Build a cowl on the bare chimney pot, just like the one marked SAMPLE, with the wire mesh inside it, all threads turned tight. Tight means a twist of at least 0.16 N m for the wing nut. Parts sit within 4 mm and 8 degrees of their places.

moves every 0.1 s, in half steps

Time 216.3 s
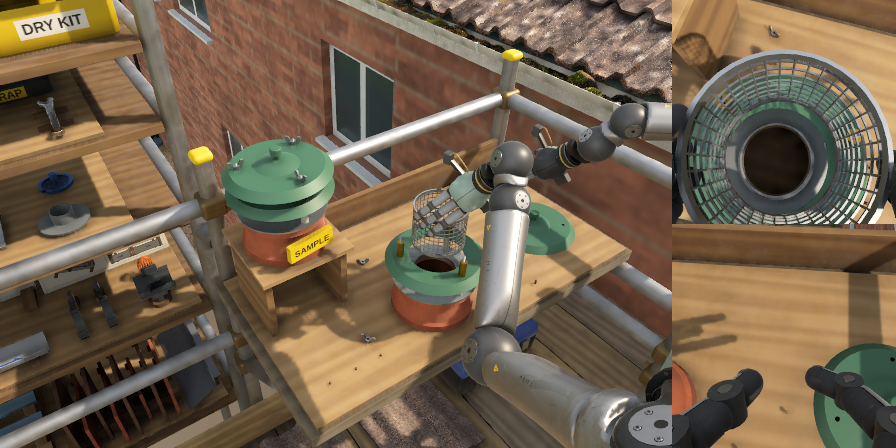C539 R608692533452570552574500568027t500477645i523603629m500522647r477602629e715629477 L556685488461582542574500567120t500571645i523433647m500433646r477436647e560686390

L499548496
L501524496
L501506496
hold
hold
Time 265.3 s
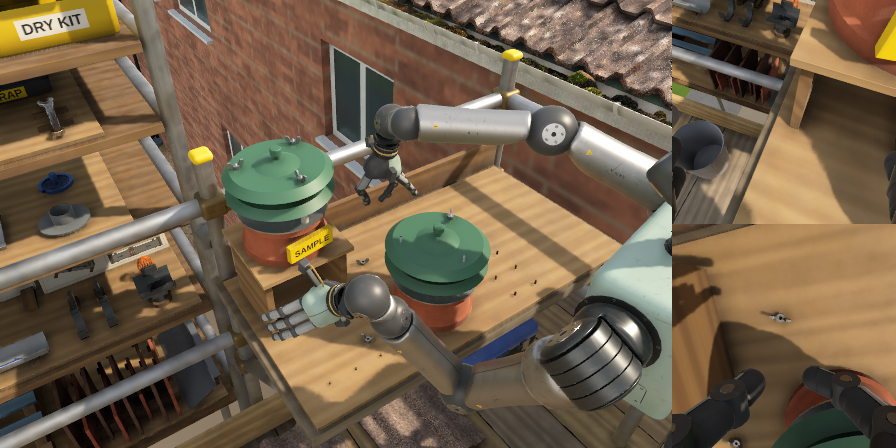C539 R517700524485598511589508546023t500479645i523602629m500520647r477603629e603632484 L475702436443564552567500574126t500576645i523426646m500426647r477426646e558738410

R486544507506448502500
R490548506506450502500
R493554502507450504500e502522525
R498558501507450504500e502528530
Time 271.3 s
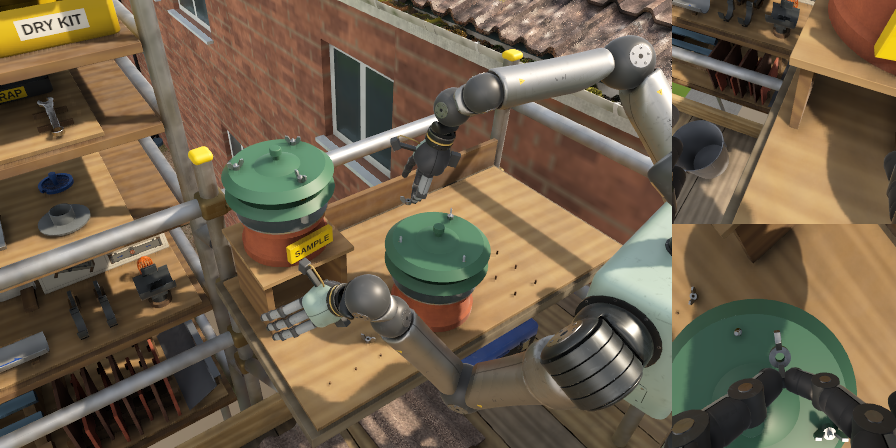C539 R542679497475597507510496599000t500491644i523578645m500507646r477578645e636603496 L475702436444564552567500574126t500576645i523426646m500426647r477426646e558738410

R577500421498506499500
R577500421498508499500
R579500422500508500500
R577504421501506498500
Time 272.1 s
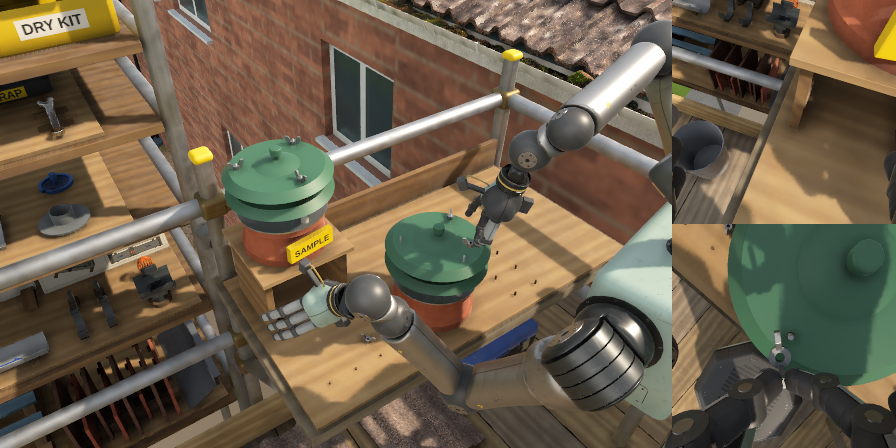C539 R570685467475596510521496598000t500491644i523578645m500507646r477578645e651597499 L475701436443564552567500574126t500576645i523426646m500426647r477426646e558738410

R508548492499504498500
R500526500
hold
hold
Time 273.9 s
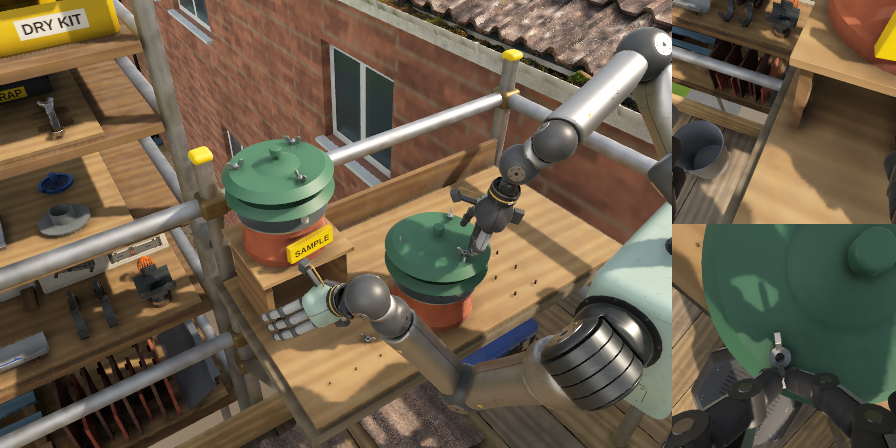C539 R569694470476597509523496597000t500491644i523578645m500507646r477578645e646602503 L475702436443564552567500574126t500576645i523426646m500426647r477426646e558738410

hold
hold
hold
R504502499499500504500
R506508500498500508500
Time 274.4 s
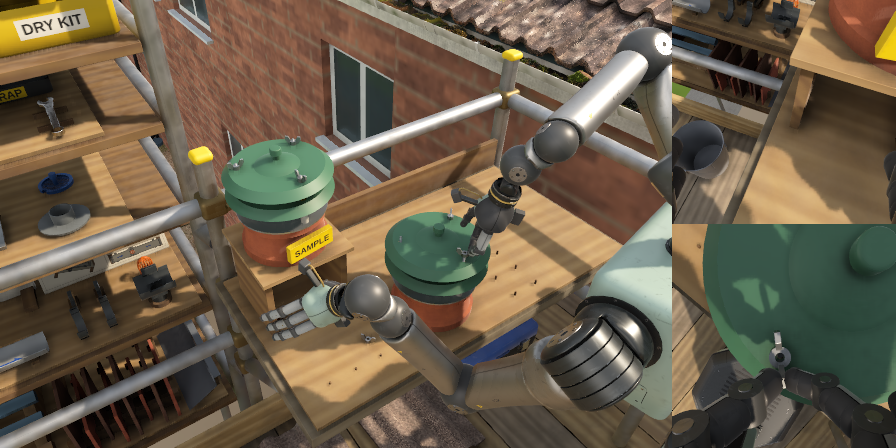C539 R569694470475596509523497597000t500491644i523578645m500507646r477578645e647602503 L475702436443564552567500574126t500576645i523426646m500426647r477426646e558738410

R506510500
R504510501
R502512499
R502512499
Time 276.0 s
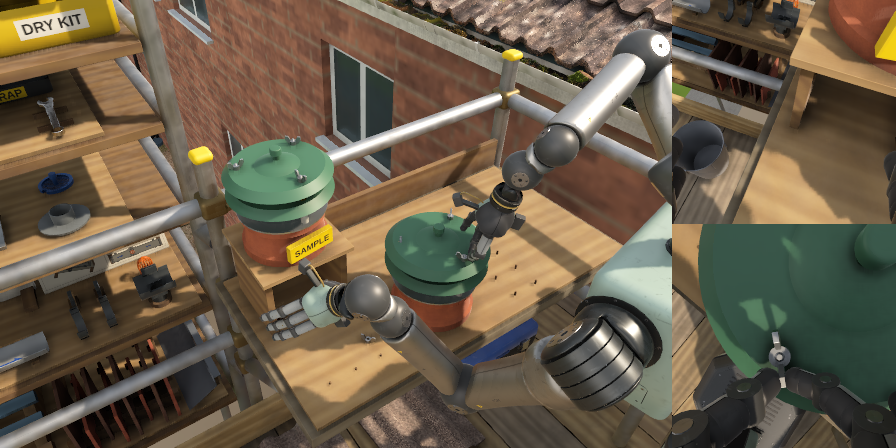C539 R569697470473596509523498597000t500489645i523578645m500508646r477578645e647603505 L475702436443564552567500574126t500576645i523426646m500426647r477426646e558738410

Rt500499500m500501500
Rm500501500
Rt500495500i500502499m500505500r500502499
Rt500490500i500512494m500510500r500512493
Rt500486499i500517491m500513500r500514492
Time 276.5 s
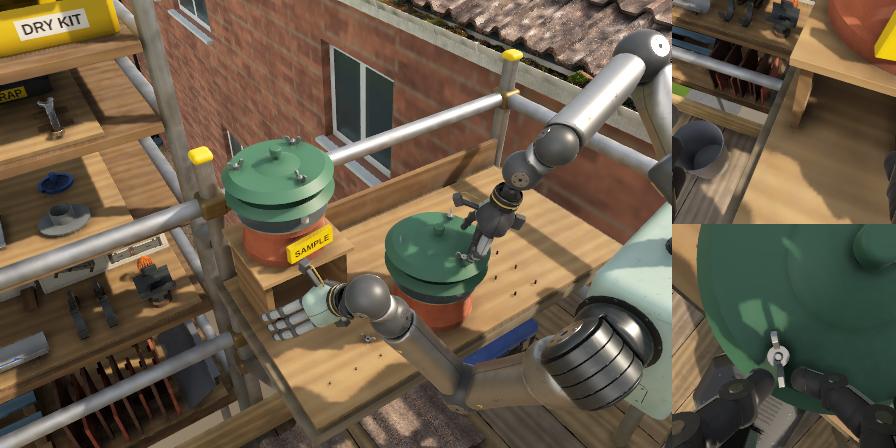C539 R569698470473596509523498597014t500483645i523584642m500514646r477583642e647604505 L475702436443564552567500574126t500576645i523426646m500426647r477426646e558738410

Rt500486500i500516490m500513500r500514492
Rt500488500i500512491m500512500r500514491
Rt500493500i500509493r500511492
Ri500507495r500508494
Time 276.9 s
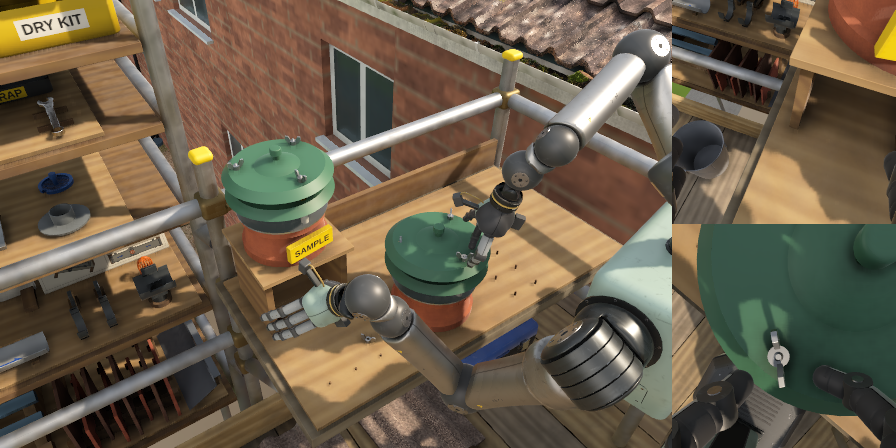C539 R569698470473596509523498597039t500470645i523600631m500527646r477599632e647604505 L475702436443564552567500574126t500576645i523426646m500426647r477426646e558738410

Ri500504497
R497498503500504500500t500499500r500502498
R489498511498508499500i500501499
R480498520498512499500
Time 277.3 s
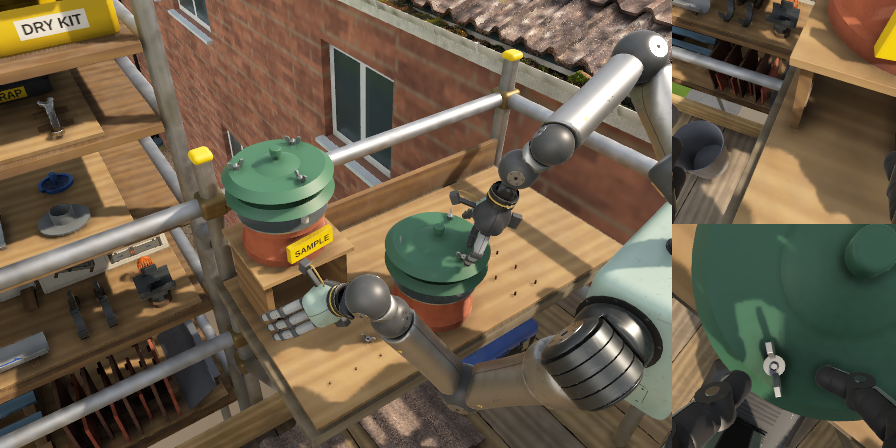C539 R568697471474596509526498597041t500469645i523602630m500528646r477601631e646604505 L475701436443564552567500574126t500576645i523426646m500426647r477426646e558738410

R471498523499514498500
R476500529499514498500m500501500
R490500539498512499500r500503498
R512500540498512499500
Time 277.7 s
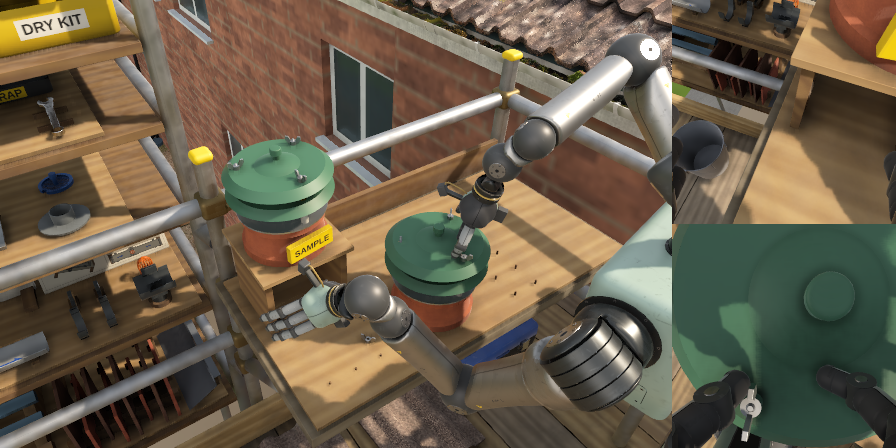C539 R563698479476597510536499593042t500468645i523601630m500529646r477600632e644606506 L475702436443564552567500574126t500576645i523426646m500426647r477426646e558738410

R532498535498514499500r500504496
R546498521498514499500t500501500r500502498
R550498499496512499500
R544500476497512497500t500502500
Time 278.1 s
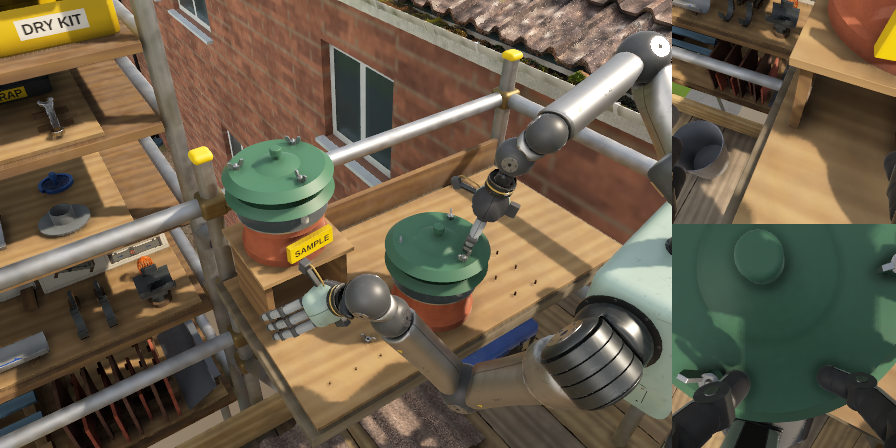C539 R572698482478597510545501589042t500469645i523601630m500529646r477602629e650606510 L475702436443564552567500574126t500576645i523426646m500426647r477426646e558738410

R531500461499514498500
R510500453499514498500e479488478
R489500454497512497500t500500501
R472498466497512497500
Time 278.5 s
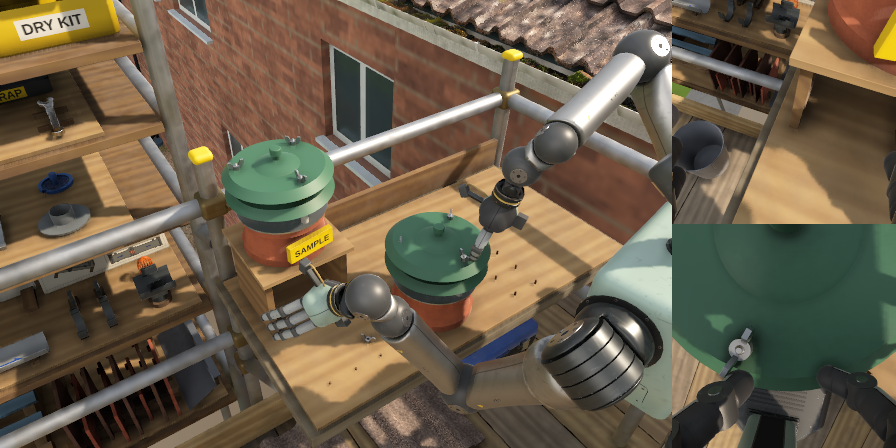C539 R573698473481598510554502584040t500471645i523601630m500529646r477602629e647604506 L475701436443564552567500574126t500576645i523426646m500426647r477426646e558738410

R460500485497512497500
R461500506498514499500
R471500525498514499500t500498500
R488498538498512499500
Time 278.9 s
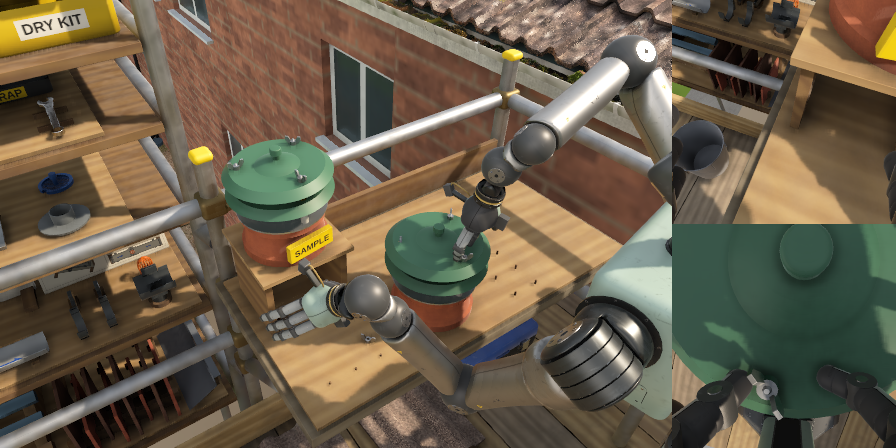C539 R565698474483598511561502579041t500470645i523601630m500529646r477602629e640605503 L475702436443564552567500574126t500576645i523426646m500426647r477426646e558738410

R510498542498512499500
R530500535498514499500
R544500522496514499500
R549500501497512497500
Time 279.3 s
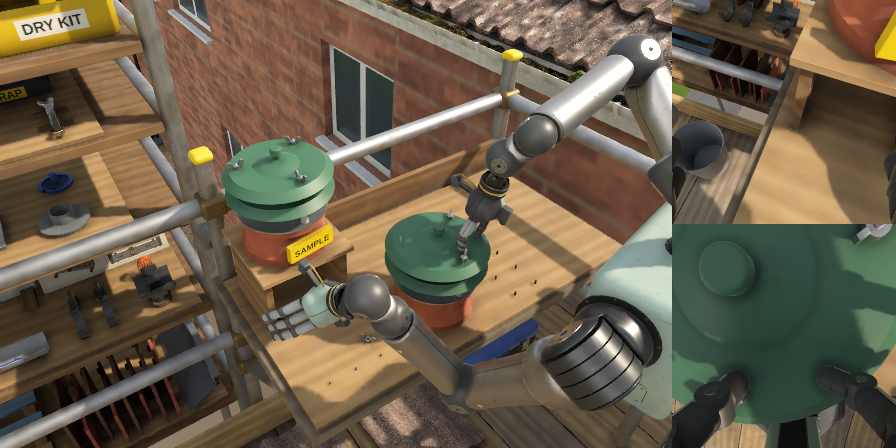C539 R570698481484598510569504572043t500468645i523601630m500529646r477602629e645607508 L475702436443564552567500574126t500576645i523426646m500426647r477426646e559738410

R547498479499512498500
R533498461499514498500e503492490
R513498452499514498500t500501499e482492481
R489500454499512498500t500501499e467496477
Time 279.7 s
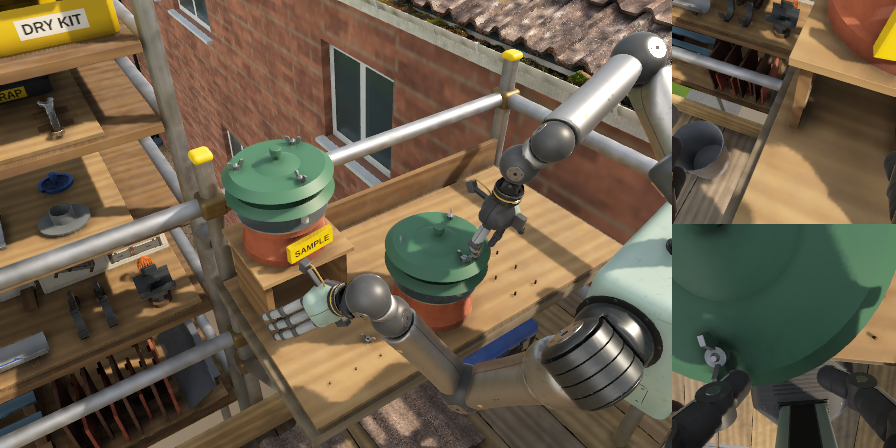C539 R576698473487599510577503564041t500470645i523601630m500529646r477602629e646605507 L475701436443564552567500574126t500576645i523426646m500426647r477426646e558738410

R470500463497512497500
R461500482497512497500
R460498504496514499500
R469500523498514499500t500498501
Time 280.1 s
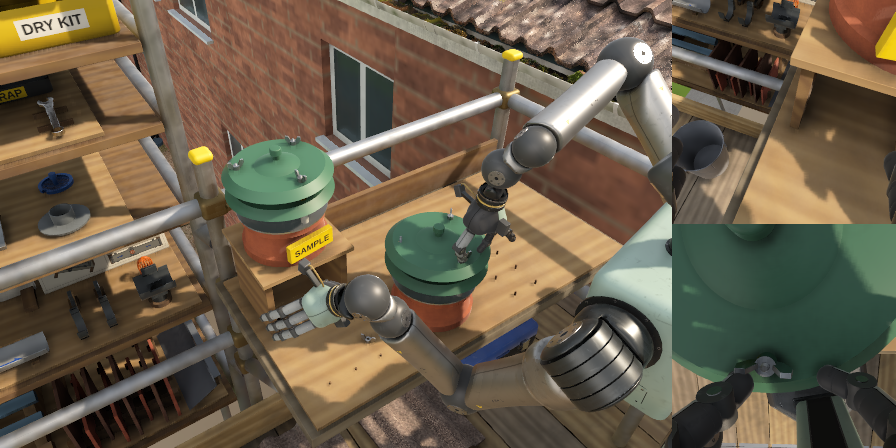C539 R568698471490599509583503556040t500471644i523601630m500529646r477602629e638606502 L475702436443564552567500574126t500576645i523426646m500426647r477426646e558738410

R486500538498512499500
R506498541498512499500t500498501
R525498538496514499500
R540498521496514499500
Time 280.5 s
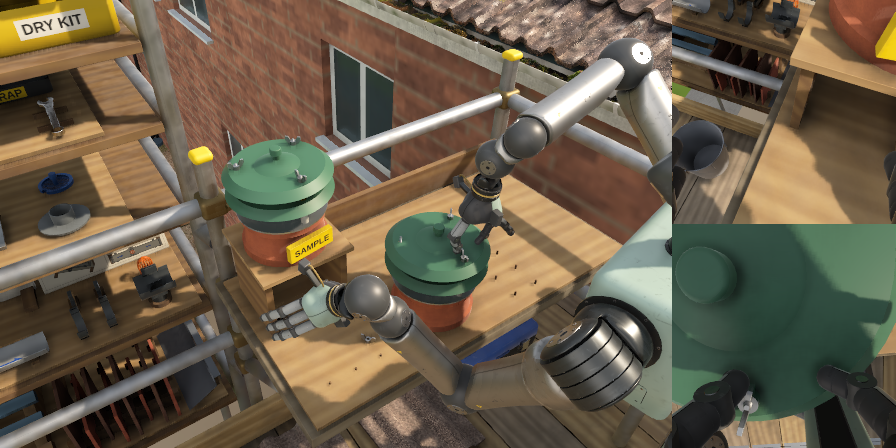C539 R570698479492599507588504548043t500468645i523601630m500529646r477602629e640608505 L475702436443564552567500574126t500576645i523426646m500426647r477426646e558738410

R549498503498514499500
R546498481499514498500t500501500
R534498464499512498500
R515500452499512498500t500502499e485494486
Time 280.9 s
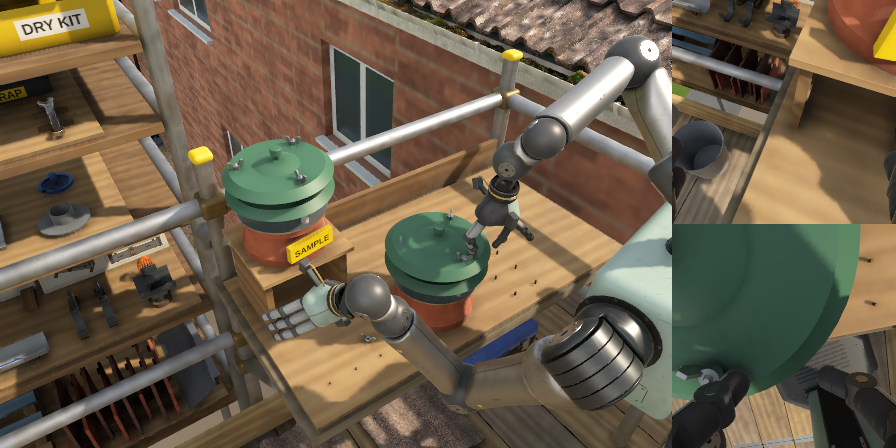C539 R578698474493600507592503539043t500468645i523601630m500529646r477602629e645608508 L475701436443564552567500574126t500576645i523426646m500426647r477426646e558738410

R492500450497512497500e469496477
R473498460497512497500
R460500479496514499500
R458500501498514499500
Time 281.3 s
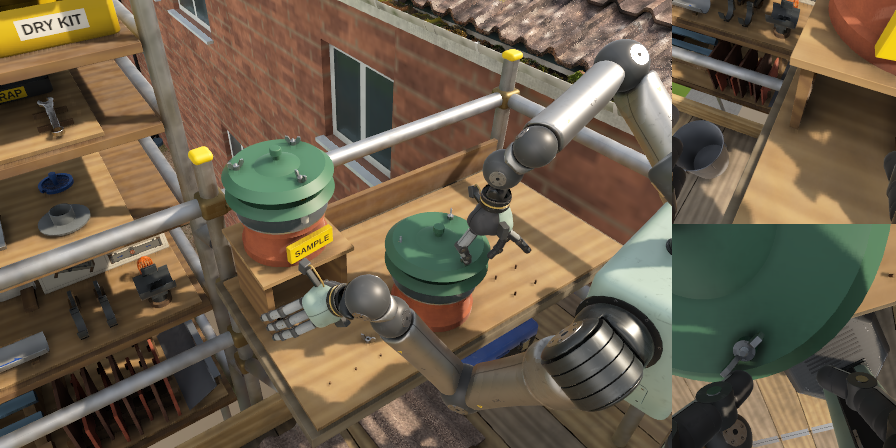C539 R571698468496600505596503529040t500471644i523601630m500529646r477602629e637607503 L475702436443564552567500574126t500576645i523426646m500426647r477426646e558738410

R465500522498512499500
R483498535496512499500t500499501
R503498542496514499500
R523498537498514499500t500499501
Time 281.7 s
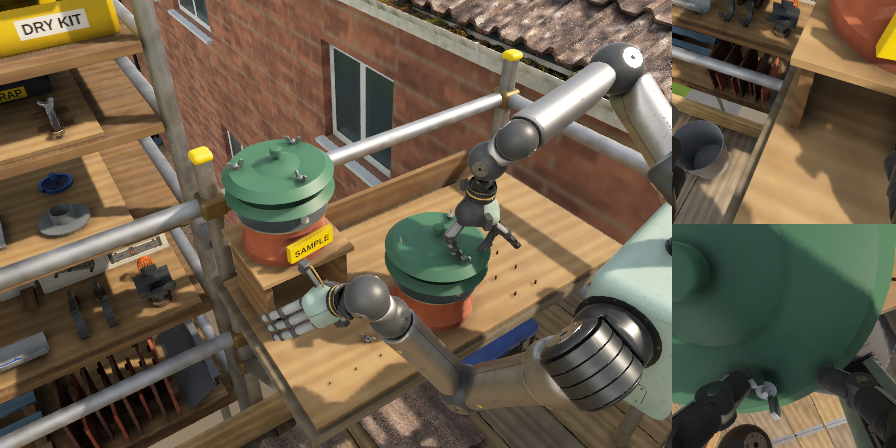C539 R568698474497600503598502521042t500469645i523601630m500529646r477602629e636609504 L475702436443564552567500574126t500576645i523426646m500426647r477426646e558738410

R539500525499512498500
R547498504499512498500
R546498481499514498500
R534498466499514498500
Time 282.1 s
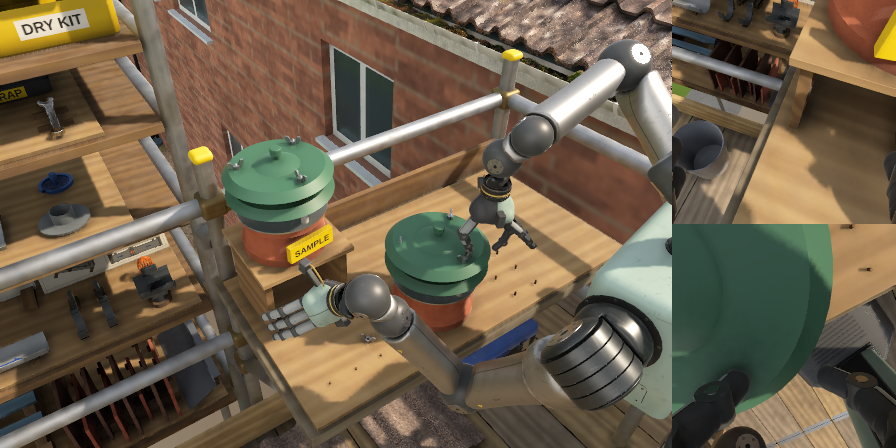C539 R576698475499600502599501511043t500468646i523601630m500529646r477602629e642610509 L475702436443564552567500574126t500576645i523426646m500426647r477426646e558738410

R517498453497514497500t500502499e490498491
R494498451496512499500
R474500458498510499500
R462500478498508499500
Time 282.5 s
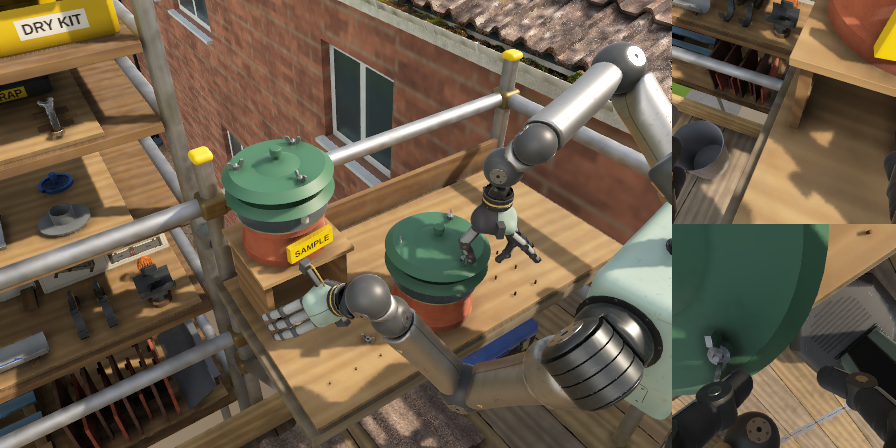C539 R576698466500600501600500502041t500470645i523601630m500529646r477602629e638609506 L475701436443564552567500574126t500576645i523426646m500426647r477426646e558738410

R460500504
R469500525
R482498537500500500500t500498500
R492494529
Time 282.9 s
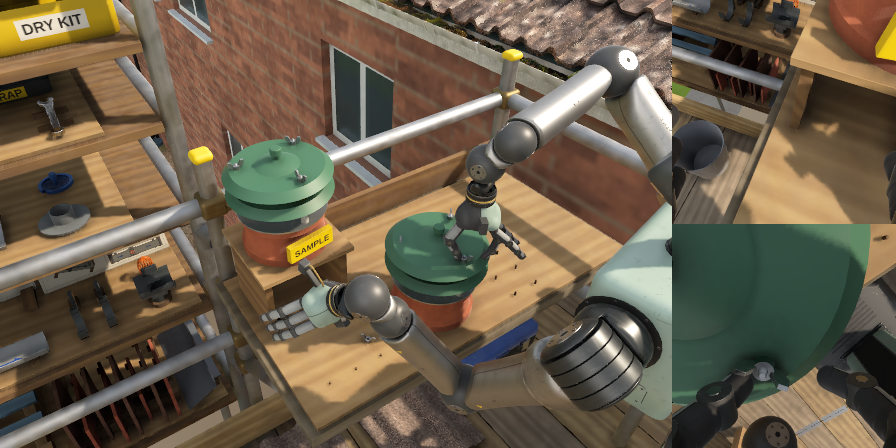C539 R568698470501600500600499500041t500470644i523601630m500529646r477602629e634610504 L475702436443564552567500574126t500576645i523426646m500426647r477426646e558738410

R495486511t500498501
R498482499m500497500e501488488
R501482496m500494500e506482485
R503486497m500491500e506484485
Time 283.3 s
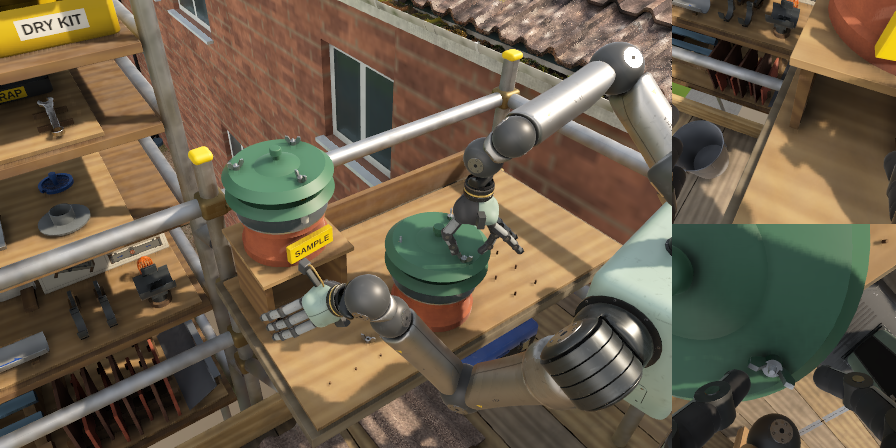C539 R567695471500600500600500500040t500469645i523601630m500527646r477602629e635608502 L475702436443564552567500574126t500576645i523426646m500426647r477426646e558738410

R502488499m500489501e506486487
R500492500t500504499i500501499m500497499e501490488
R496494499t500516496i500499501m500484494r500496503
R494498498t500503500i500501499m500498500r500501500
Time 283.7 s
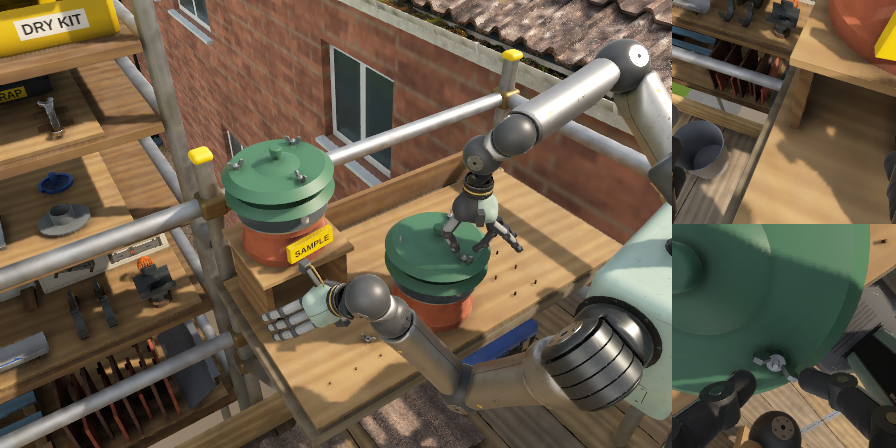C539 R566694471500600500600500500020t500476644i523601631m500513644r477600631e635606499 L475702436443564552567500574126t500576645i523426646m500426647r477426646e558738410

R494500500t500503501i500502498m500498502r500501499
Rt500502501m500502503
hold
Rt500505500
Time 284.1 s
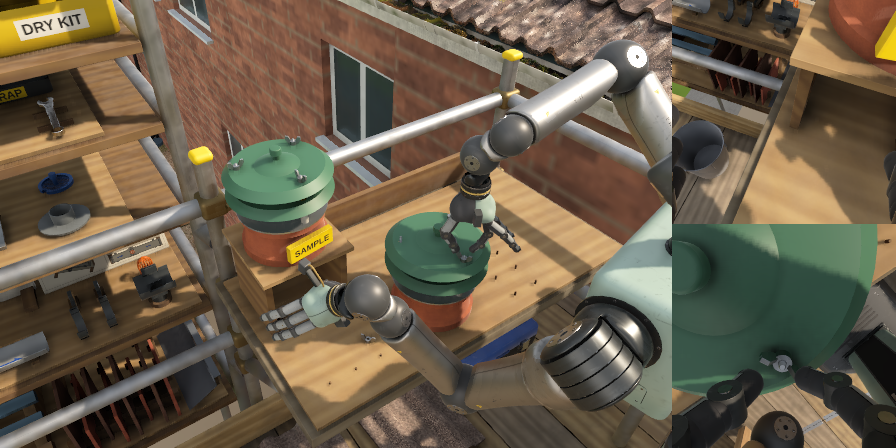C539 R565694471500600500600500500019t500477645i523600631m500515647r477602629e634606499 L475702436443564552567500574126t500576645i523426646m500426647r477426646e558738410

Rt500505500
R502498499
Rt500503499i500502498m500495498
Rt500512495i500499500m500480491r500496503
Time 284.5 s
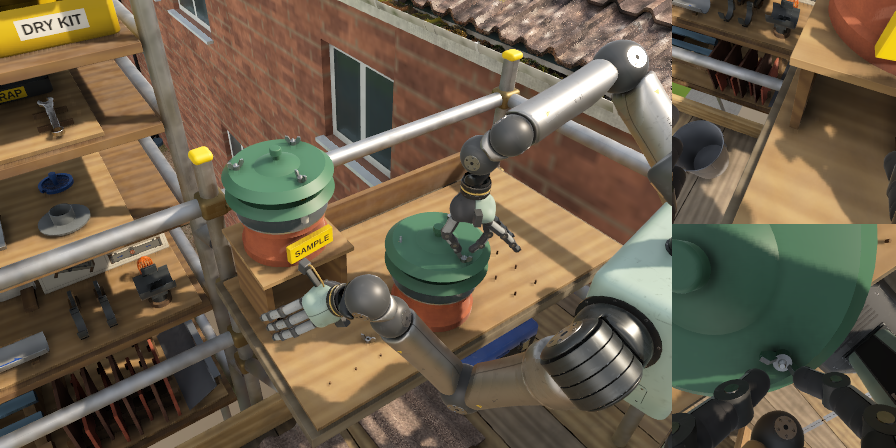C539 R565694471500600500600500500012t500482644i523600631m500512646r477602629e634606499 L475702436443564552567500574126t500576645i523426646m500426647r477426646e558738410

R504498499t500501500i500502498m500501500r500501500
Rt500501500m500500501r500501500
Rt500497502i500504496m500511504
Ri500504496
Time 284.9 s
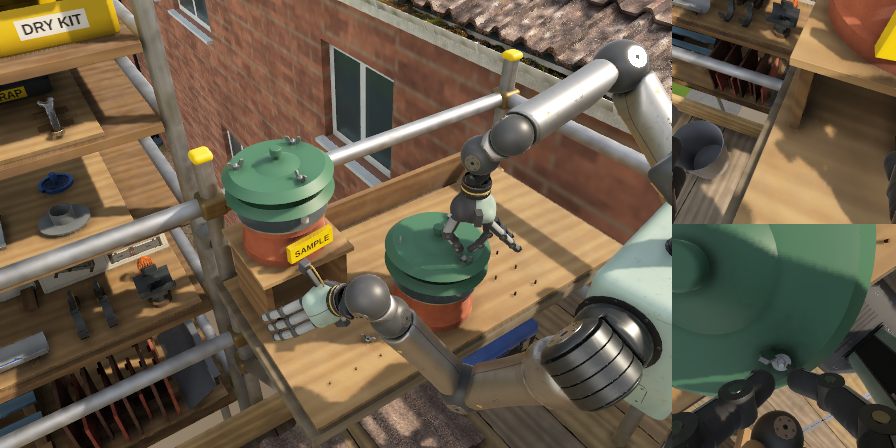C539 R565694470500600500600500500007t500485644i523599633m500510645r477603629e635606499 L475702436443564552567500574126t500576645i523426646m500426647r477426646e558738410

hold
R502500499500498500500r500501499
R502502499500488500500i500504496r500502498
R502504499500478500500
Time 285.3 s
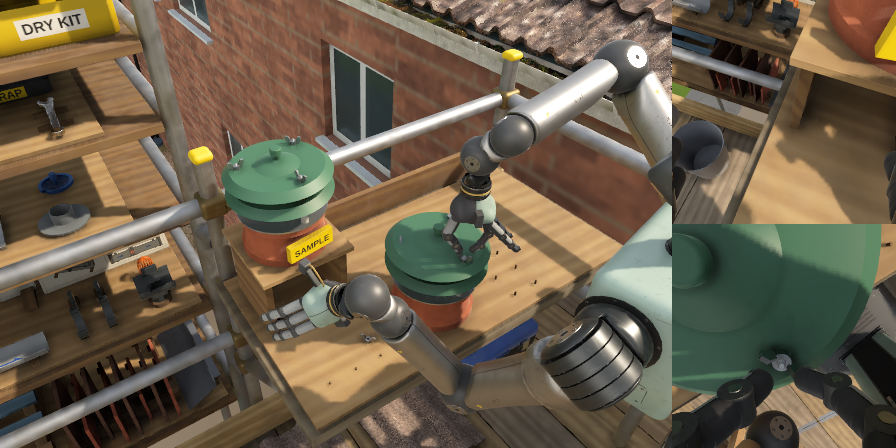C539 R565694470501600500600499506012t500484644i523598633m500514646r477601631e634606499 L475702436443564552567500574126t500576645i523426646m500426647r477426646e558738410

R504506501500472500500
R504510501499474502500i500506494
R502514501499484502500
R502516499
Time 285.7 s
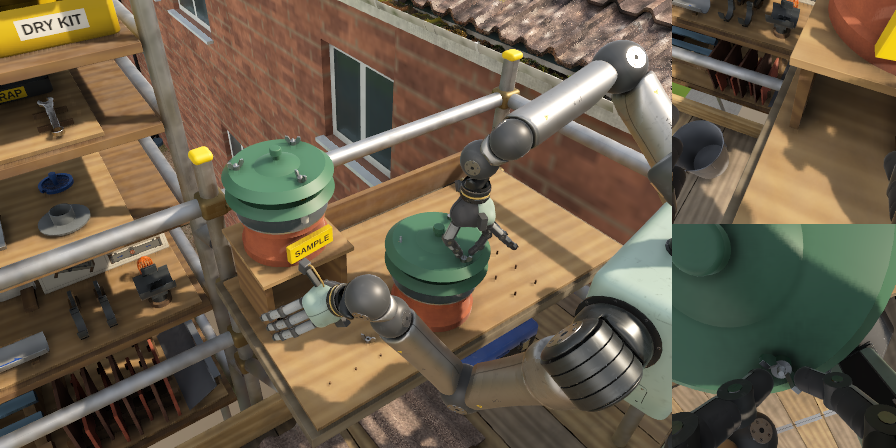C539 R565697471500600500598500521012t500484644i523599632m500514646r477601631e634606499 L475702436443564552567500574126t500576645i523426646m500426647r477426646e558738410

R502512499i500504496
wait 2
Rt500500501
hold
Ri500504496
hold
R504498501t500501500
hold
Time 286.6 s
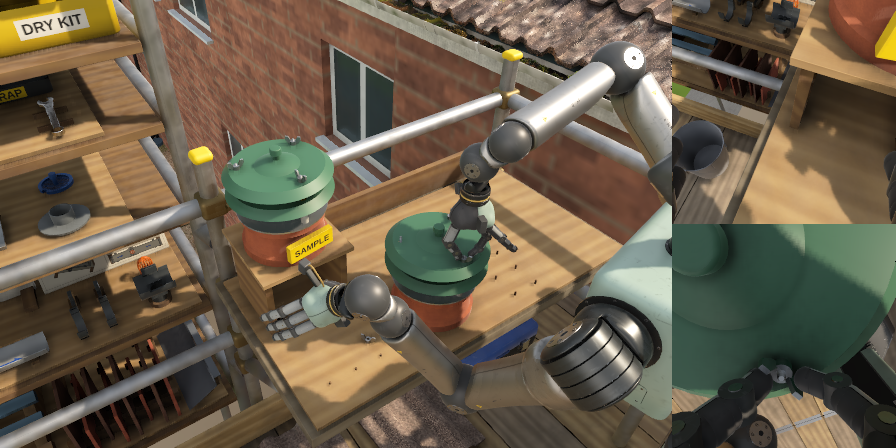C539 R565698471500600500598500520013t500483646i523598633m500514646r477601631e634607500 L475702436443564552567500574126t500576645i523426646m500426647r477426646e558738410

Ri500504496
hold
Rt500501499
R504500501500516500500
R504500501500544500500i500504496
R502498501500564500500
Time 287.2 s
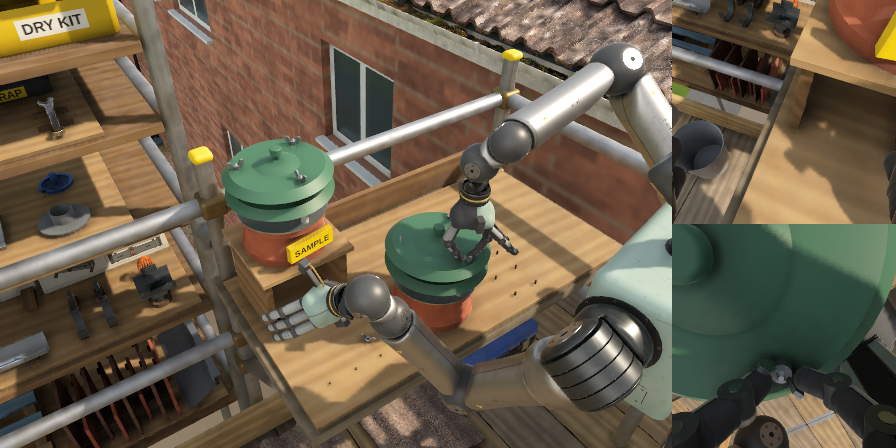C539 R565698470500600500599500512013t500483645i523598633m500514646r477601631e634608501 L475702436443564552567500574126t500576645i523426646m500426647r477426646e558738410

R503498503501568498500t500502499
R503498503501570498500e494510507
R503500503500570500500i500504496
R505498503500572500500e501496498
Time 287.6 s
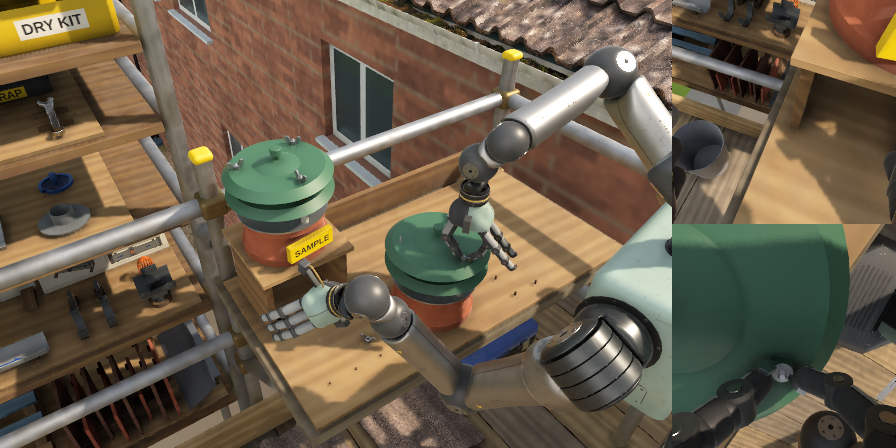C539 R565698470500600500590500457014t500483645i523598633m500515646r477601631e632610502 L475702436443564552567500574126t500576645i523426646m500426647r477426646e558738410

R505498503500572500500
R505498503501572498500t500503499m500499500
R505500503501572498500e498502499
R505500503500572500500i500504496m500498500e504492493
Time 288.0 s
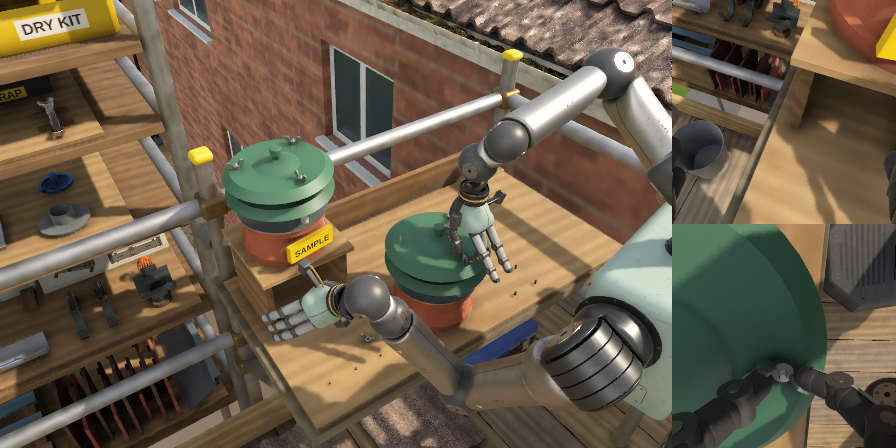C539 R565698470501600499562499421015t500483645i523597634m500516647r477601631e632610502 L475702436443564552567500574126t500576645i523426646m500426647r477426646e558738410

R508498502500570500500
R508498502501572498500m500497500
R507500504501572498500e499498498
R508500502500562500500m500496499e503492495
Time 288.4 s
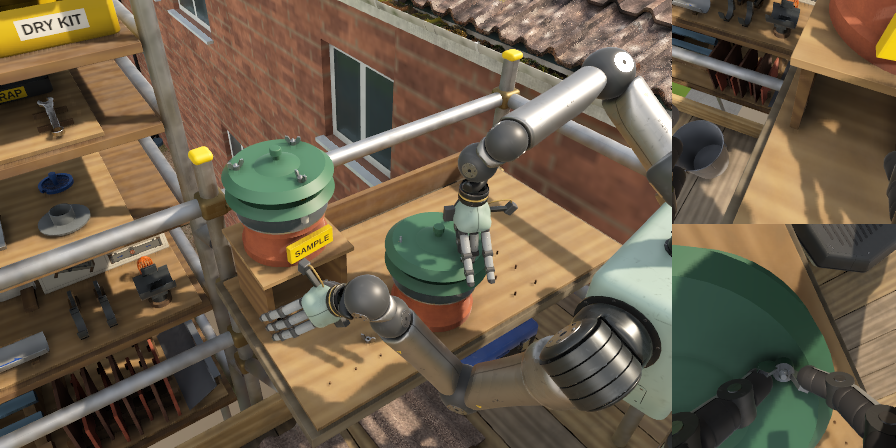C539 R565698470501600499515499401015t500483645i523597634m500516647r477601631e632610502 L475702436443564552567500574126t500576645i523426646m500426647r477426646e558738410

R508498502500544500500i500504497
R508500502501530498500t500503499
R504498501500498500500m500494498
Rt500504499i500504496
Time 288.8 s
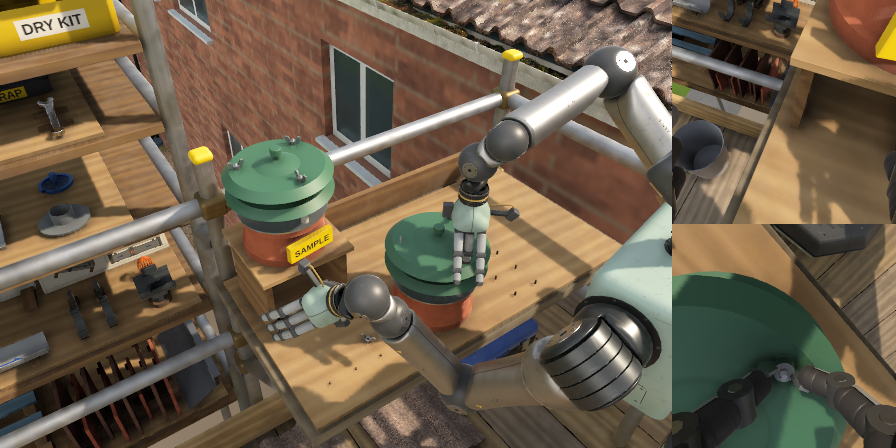C539 R565698470500600499488499401016t500483645i523599632m500517647r477601631e632610502 L475702436443564552567500574126t500576645i523426646m500426647r477426646e558738410

Rm500493498
Ri500504497
Ri500503498m500493498
R504498499500500500500t500502499i500504497m500494498
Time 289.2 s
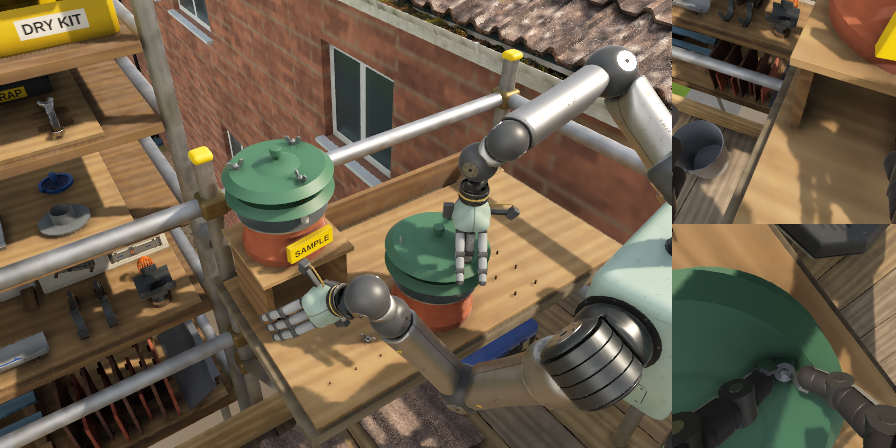C539 R565698470500600499493499400014t500484645i523601630m500516647r477601631e633610502 L475702436443564552567500574126t500576645i523426646m500426647r477426646e558738410

R504496501500486500500t500499500i500501499m500496498
R504494501500466500500t500499499m500497497
R504476501499462502500t500498499
R502456499499468502500m500499498
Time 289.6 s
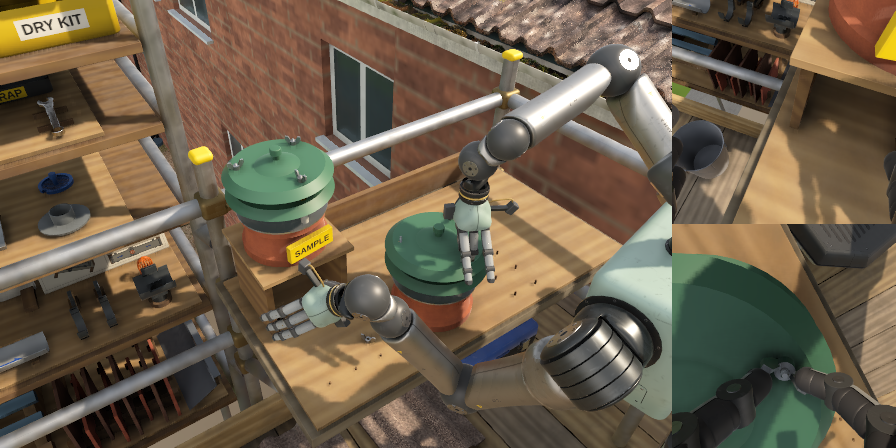C539 R565696471500600499513499401013t500483644i523602629m500514645r477601631e634608501 L475702436443564552567500574126t500576645i523426646m500426647r477426646e558738410

R502450499502466501500t500498500m500502501
R502460499502460501500m500504502
R502474499500470500500m500504502
hold
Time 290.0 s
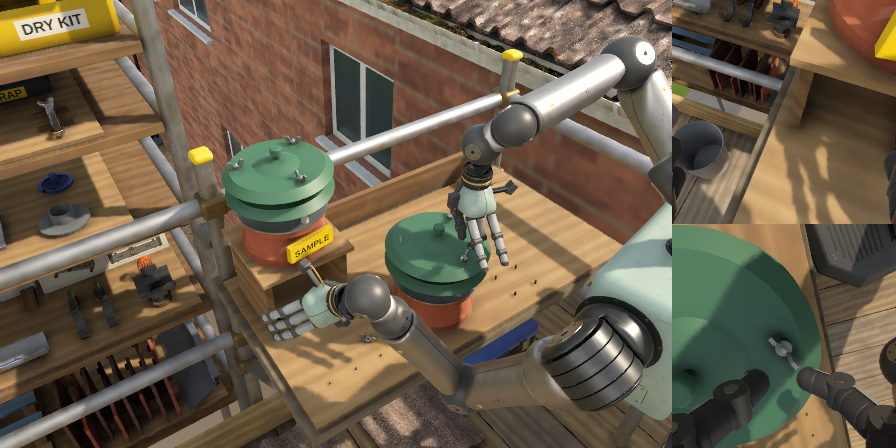C539 R565688470500600499537500407017t500481644i523602629m500517646r477601631e636603497 L475702436443564552567500574126t500576645i523426646m500426647r477426646e558738410

hold
R502500501500500500500
hold
hold
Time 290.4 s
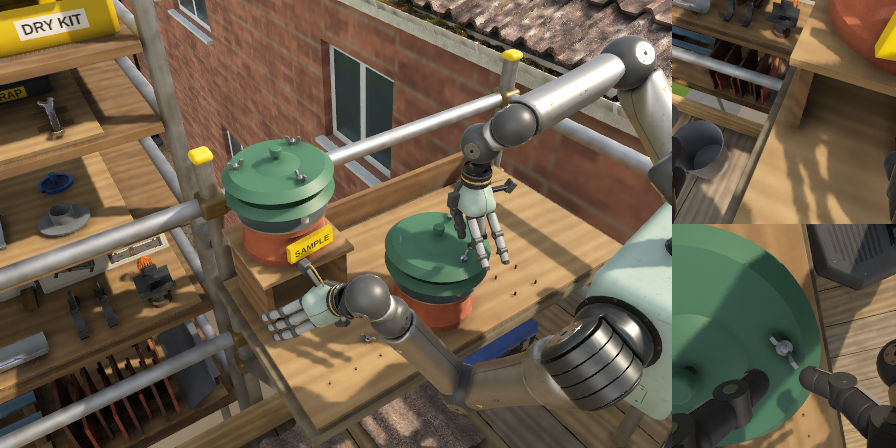C539 R565688470500600499538499407018t500481644i523602629m500518647r477601631e636603497 L475702436443564552567500574126t500576645i523426646m500426647r477426646e558738410

B501504500
B503513500
B505523500
B507534500
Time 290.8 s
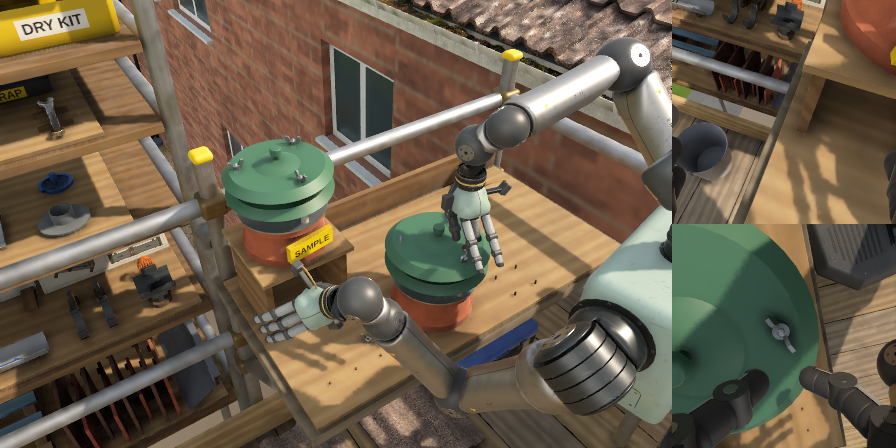C539 R561688469500600499538499407018t500481644i523602629m500518647r477601631e632603494 L472701435443564551567500574126t500576645i523426646m500426647r477426646e554738407

B508543500
B510551499
R501498496 B512558500
B513562500
